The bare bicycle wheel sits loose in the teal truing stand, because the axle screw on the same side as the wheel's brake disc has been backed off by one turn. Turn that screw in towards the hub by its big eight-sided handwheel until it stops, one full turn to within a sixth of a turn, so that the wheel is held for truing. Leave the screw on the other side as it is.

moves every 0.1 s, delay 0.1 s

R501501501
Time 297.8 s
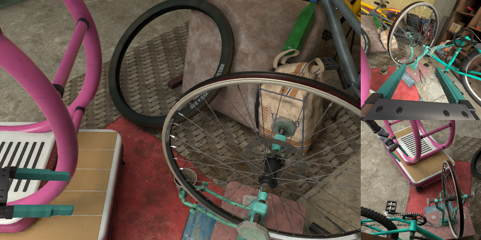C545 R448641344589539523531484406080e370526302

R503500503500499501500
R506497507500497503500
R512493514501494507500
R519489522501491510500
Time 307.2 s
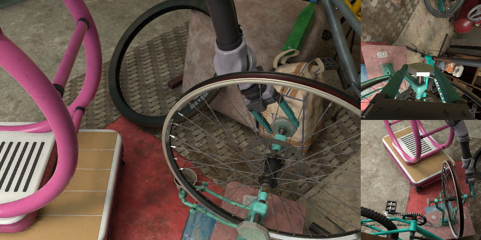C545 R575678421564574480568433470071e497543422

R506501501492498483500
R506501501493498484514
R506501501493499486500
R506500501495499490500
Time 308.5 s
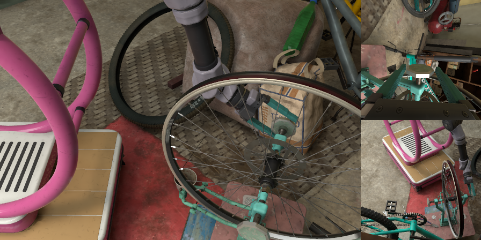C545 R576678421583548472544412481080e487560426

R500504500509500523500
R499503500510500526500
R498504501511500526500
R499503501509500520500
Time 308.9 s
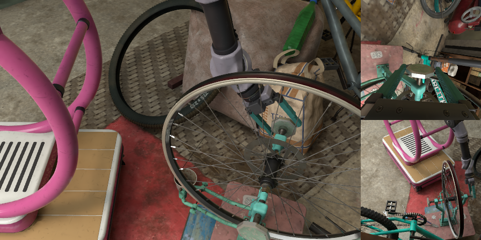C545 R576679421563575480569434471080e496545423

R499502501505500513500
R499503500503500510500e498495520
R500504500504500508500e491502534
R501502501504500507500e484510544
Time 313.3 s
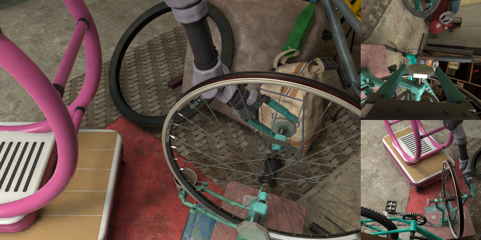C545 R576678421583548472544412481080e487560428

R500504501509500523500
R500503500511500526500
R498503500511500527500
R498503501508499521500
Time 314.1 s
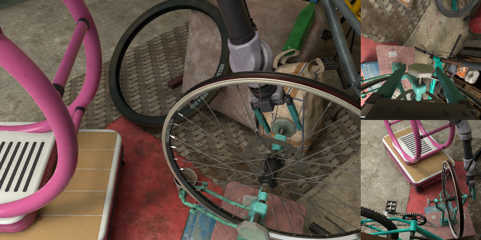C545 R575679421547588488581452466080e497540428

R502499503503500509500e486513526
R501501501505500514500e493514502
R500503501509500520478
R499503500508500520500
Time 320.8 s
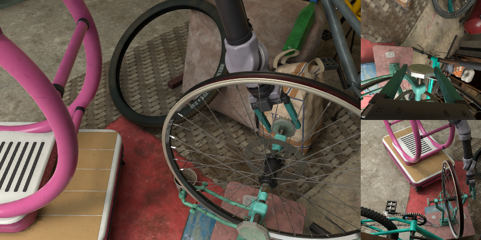C545 R575679421554583485577444468072e498540427

R502502499493500484500
R503502499493500484500
R503501499493500484500
R503501499493500483500
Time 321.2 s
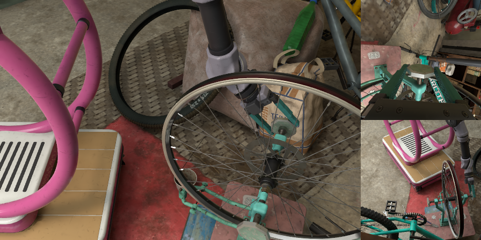C545 R575678421574563477558423475072e494549427

R503501499493500484514
R503501499494500487500
R503501499495500491500
hold
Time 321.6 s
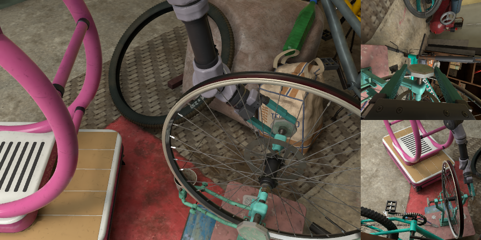C545 R575678421584546472543412481072e488558428

hold
hold
R500502501500500500500
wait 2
R500502500
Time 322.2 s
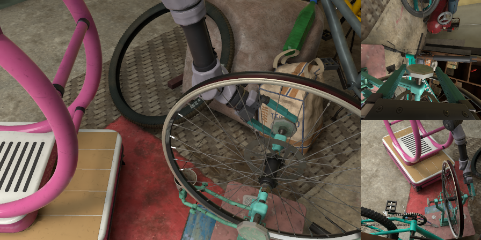C545 R576678421585544471541410483080e486561428

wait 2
R501502500502500504500
R500503500504500510500
R501504501507500517500
R500504501509500523500
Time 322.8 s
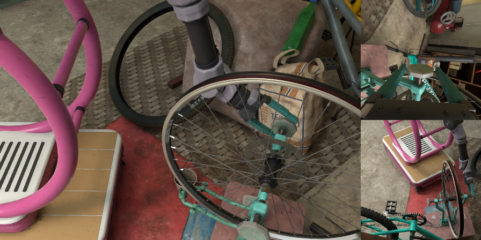C545 R576678420582550473546414480080e489557428

R499503500510500526500
R498503500510500526500
R499503501509500520500
R499503501506500514500e501490512
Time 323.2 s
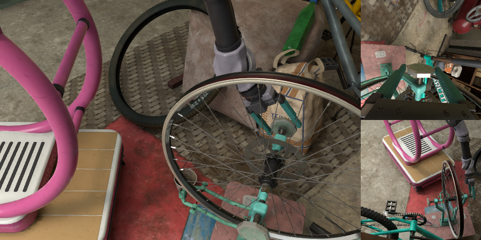C545 R575679420560578482572438470080e497542424

R499503500504500511500e495498525
R500503501504500509500e487507537
R502501502504500508500e483513537
R503500503504500509500
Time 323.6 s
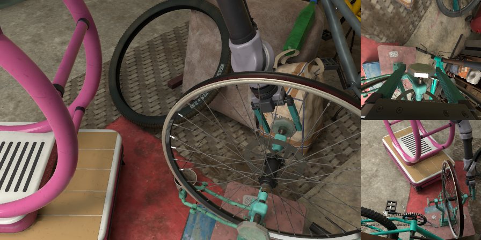C545 R574680420545588489582454465080e495542433

R502501502506500515500
R499503501509500522478
R498502500508500520500
R497503499505500514500
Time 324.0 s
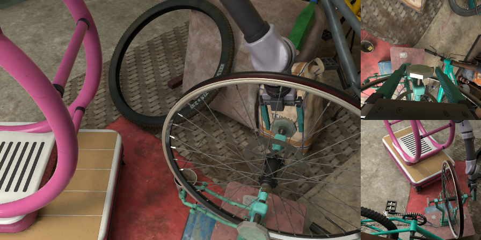C545 R575679421521598499590480462080e491553428

R499503500503500508500
R500503500
hold
hold
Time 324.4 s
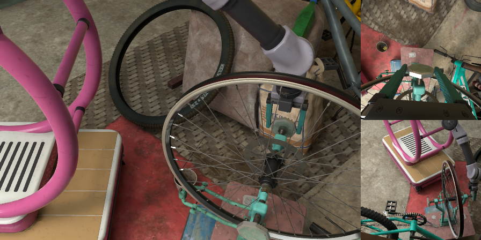C545 R574679421512599502592490461073e490558419

R500503500
hold
hold
R501503500498500495500
R502503500496500490500
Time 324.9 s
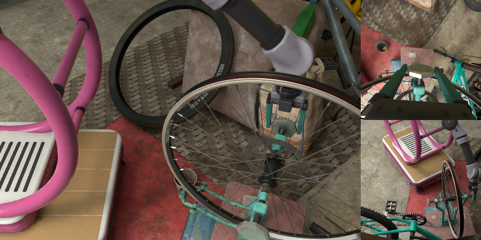C545 R574679421512599502592490461073e490558420

R502502500494500486500
R502502499493500484500
R503502499493500483500
R501504497493500484500
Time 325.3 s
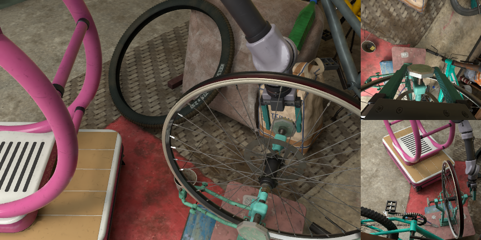C545 R575679421534594494587467463074e492546438

R496508494493501488500
R499505497494501491500e519487452
R500503497496500492500
R501503498496500492500
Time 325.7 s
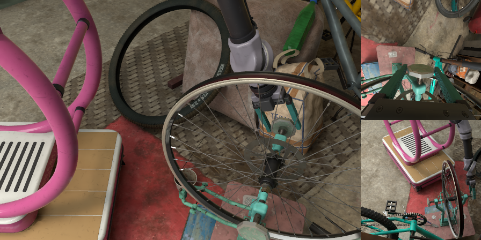C545 R575679421549586487580449467074e498540426

R502502499495500489500
R502502499493500486500
R502502499493500484500
R503502499493500483500
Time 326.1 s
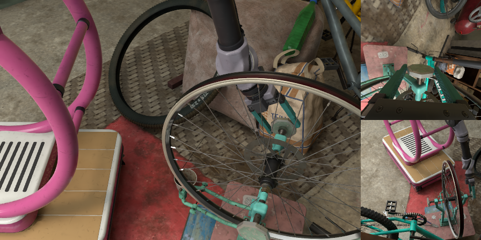C545 R575679421565573480567432472073e496545422

R503501499492500483500
R503501499493500484514
R503501499494500486500
R503501498494500488500
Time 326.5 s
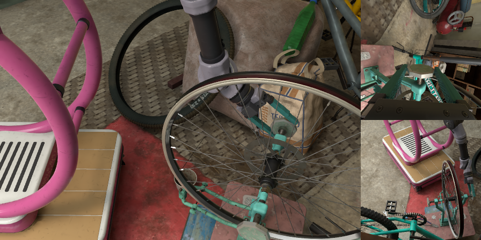C545 R575678421581553474548415479073e489557425

R502501499496500493500e489515506
R502502499
R500502501500500500500
hold
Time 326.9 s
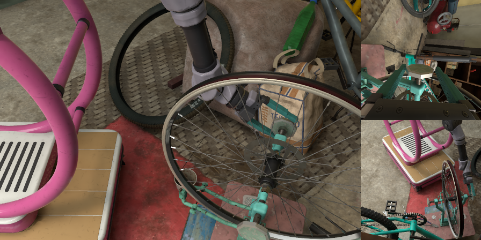C545 R576678420585544472541410483080e486561427

hold
hold
hold
R500502501502500505500
R500503501504500510500
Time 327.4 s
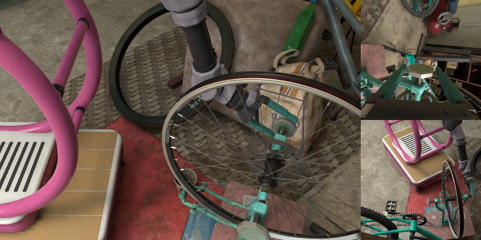C545 R576678420585545472541411482080e486561427

R501503500506500516500
R500505500509500523500
R500503500511500526500
R498503501510500526500
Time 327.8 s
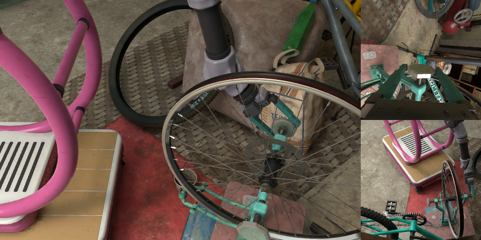C545 R576679420570568478563427473080e494549424

R499503501508500521500
R499503501506500514500
R500502501504500510500e497496520
R500503501504500509500e489504537
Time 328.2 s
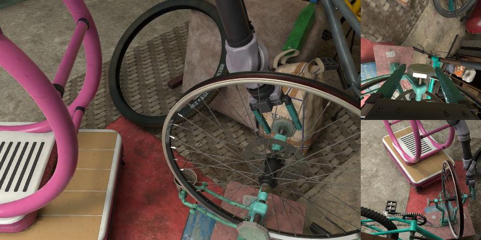C545 R574680420548587487580451466080e497540426

R502501503504500508500e484510540
R502500502504500509500e487511524
R500501501505500515500e493515501
R500502501508500521478
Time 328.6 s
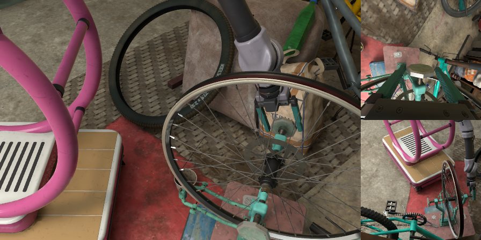C545 R575679421534594494587466464080e492546436

R498503499508500520500
R497503500506500515500
R499502501503500508500
R500502501501500503500
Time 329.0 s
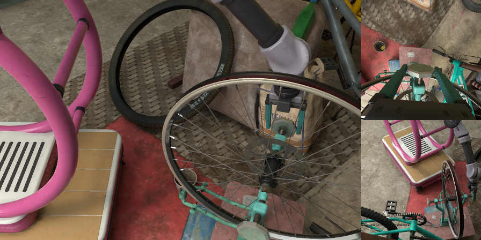C545 R574679421513599502592489462073e490556421

R500502502501500501500
hold
hold
hold
R501502501499500496500
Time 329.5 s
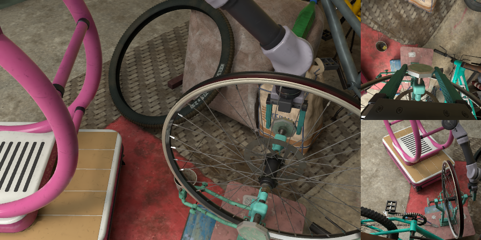C545 R574679421512599502592489462073e490557420

R502502501497500490500
R503502501494500486500
R503502501493500484500
R503502500493500483500
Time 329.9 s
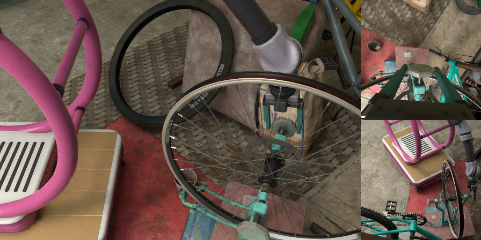C545 R574679421527596496589473463073e492547435

R502503499493500483500
R501503498493501484500
R501503499493501485500
R502502499493501486500
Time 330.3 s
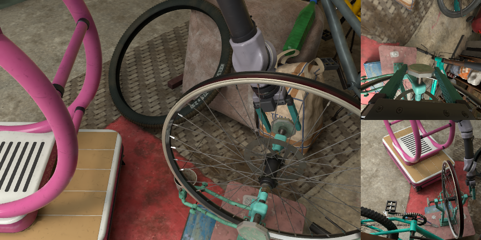C545 R575679421548587488580451466073e496541431

R502502500493500485500
R502501500493500484500
R503501500493500483500
R503501500493500483500
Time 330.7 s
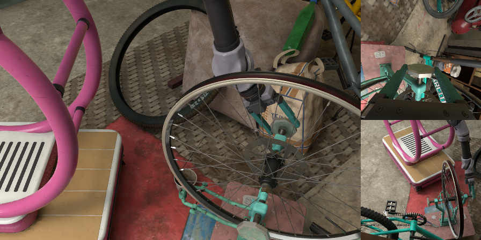C545 R575679421566572479567431472073e496544426

R503501500493500483514
R503501500494500485500
R503501500495500487500
R502501500496500492500
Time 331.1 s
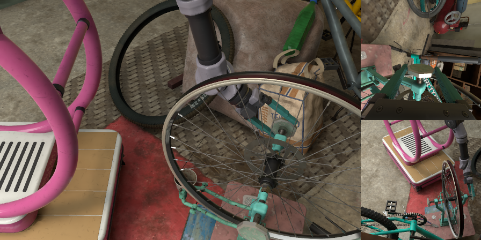C545 R575678420581551473547414480073e489556429

hold
R500502501500500499500
hold
hold
